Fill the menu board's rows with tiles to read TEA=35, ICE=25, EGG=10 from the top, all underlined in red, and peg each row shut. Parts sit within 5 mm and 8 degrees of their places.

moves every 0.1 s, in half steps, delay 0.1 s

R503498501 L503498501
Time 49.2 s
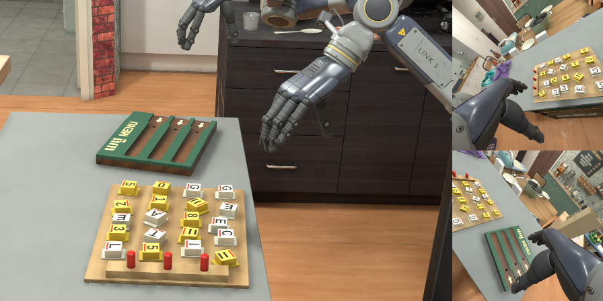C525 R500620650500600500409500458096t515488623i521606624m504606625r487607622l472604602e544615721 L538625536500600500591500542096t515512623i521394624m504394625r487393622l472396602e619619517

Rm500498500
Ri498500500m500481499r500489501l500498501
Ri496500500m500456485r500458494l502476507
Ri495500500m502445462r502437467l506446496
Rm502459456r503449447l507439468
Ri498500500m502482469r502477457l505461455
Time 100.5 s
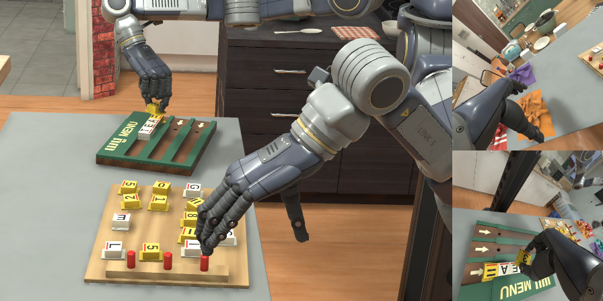C525 R471659655501600498579498439012t515527624i516565625m506545563r490542556l478542550e519608689 L516620446500600500599500514096t515512623i521394624m504394625r487393622l472396602e593619474

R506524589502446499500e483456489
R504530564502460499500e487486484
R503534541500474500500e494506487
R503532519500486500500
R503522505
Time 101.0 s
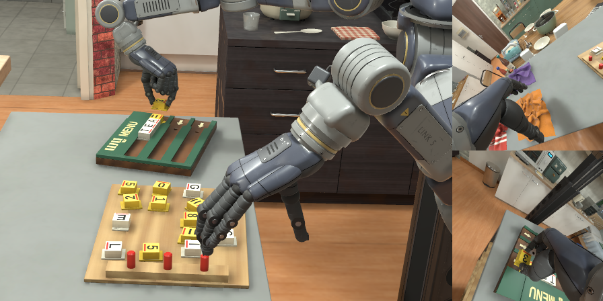C525 R472666676502600499598498479012t515527624i516565625m506545563r490542556l478542550e515599688 L516620446500600500599500514096t515512623i521394624m504394625r487393622l472396602e593619474

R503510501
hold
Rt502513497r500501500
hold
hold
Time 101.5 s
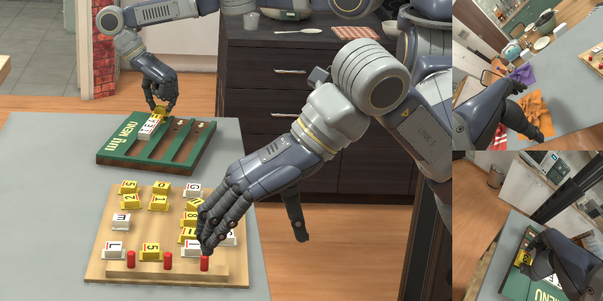C525 R472670676503600499598497481012t515527624i516565625m506545563r490542556l478542550e515600687 L517620446500600500599500514096t515512623i521394624m504394625r487393622l472396602e593619474

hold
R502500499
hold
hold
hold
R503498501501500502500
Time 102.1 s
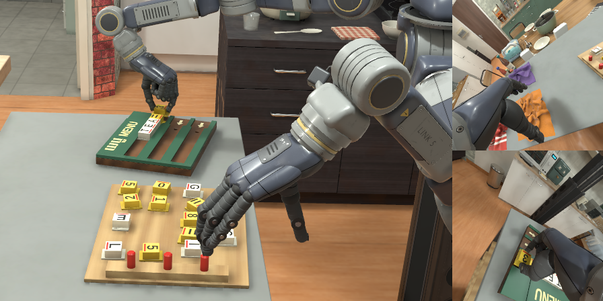C525 R472670676502600500598497481012t515527624i516565625m506545563r490543556l478542550e515601687 L517620446500600500599500514096t515512623i521394624m504394625r487393622l472396602e593619474

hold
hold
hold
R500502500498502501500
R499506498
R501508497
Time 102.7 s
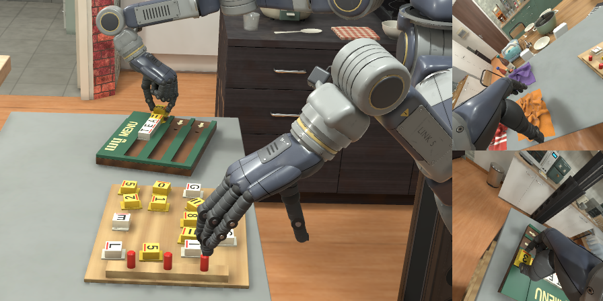C525 R471670676501600499598499480012t515527624i516565625m506545563r490543556l478542550e515600687 L517620446500600500599500514096t515512623i521394624m504394625r487393622l472396602e593619474

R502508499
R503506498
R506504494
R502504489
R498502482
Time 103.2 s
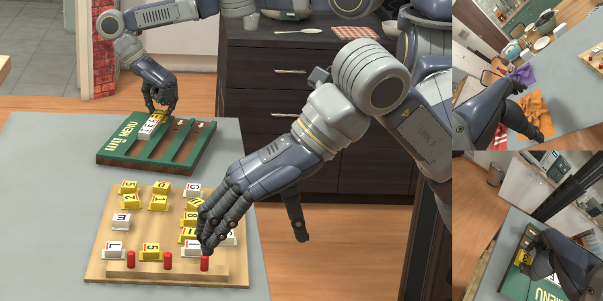C525 R472672675501600499598499480012t516527624i516565625m506545563r490543556l478542550e515602687 L517620446500600500599500514096t515512623i521394624m504394625r487393622l472396602e593619474

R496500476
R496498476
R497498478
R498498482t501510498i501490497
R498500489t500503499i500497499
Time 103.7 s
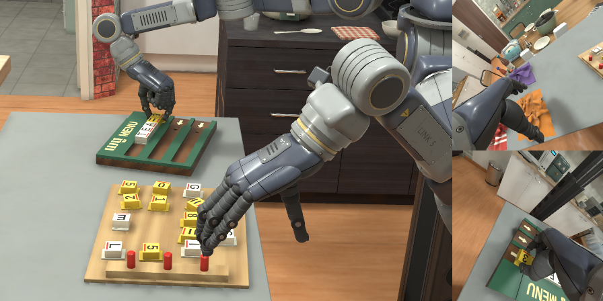C525 R470672668501600500598498480012t516527624i516565625m506545563r490543556l478542550e513603684 L517620446500600500599500514096t515512623i521394624m504394625r487393622l472396602e593619474

R501500494t500499500i500501500
Rt500498500i500502500
Rt500497500i500503500
R501498502t500496500i500504500
hold
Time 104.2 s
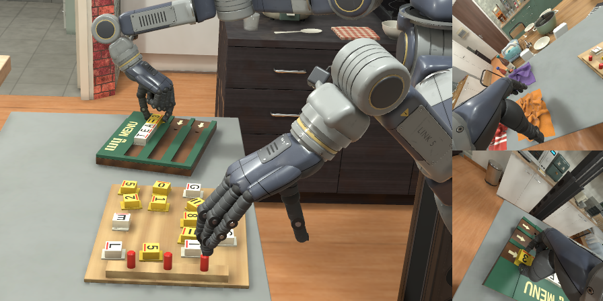C525 R470672667501600499598498480017t515524624i515568626m506545563r490543556l478542550e513603683 L517620446500600500599500514096t515512623i521394624m504394625r487393622l472396602e593619474

R503496501t500499500i500503500m500499504r500499502l500499501
R503486501m500499505r500500503
R502472496500502500500m500499505r500500503l500499501
R503462483500510500500m500500505r500500504l501499505e499478506
R505458468500520500500t500499500m500500505l501499504
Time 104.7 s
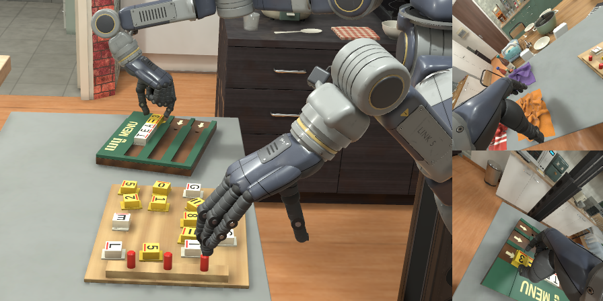C525 R470668666501600499598499479020t516522624i515572626m506544568r490543559l478541552e513601684 L516620446500600500599500514096t515512623i521394624m504394625r487393622l472396602e593619474

R507466441500536500500m500500505r500497504
R508480418500548500500m500500502r500498504l501498503
R508488404500556500500m500500502e508514509
R508490396500562500500r500500502e510512512
R508490392498564501500r500500501l500500501
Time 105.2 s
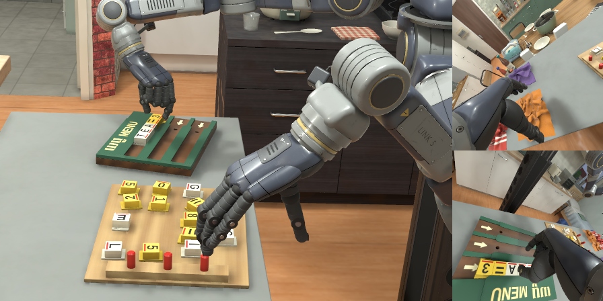C525 R471661645501600500581499441021t516522624i515572626m506543573r490540565l479538558e515601687 L516620446500600500599500514096t515512623i521394624m504394625r487393622l472396602e593619474

R508490392498564501500r500500501
R509492394497564499500l500501501e511516510
R508494392498564501500e509512506
R508496392498564501500l500501501e502508499
R508498392498564501500e496500493
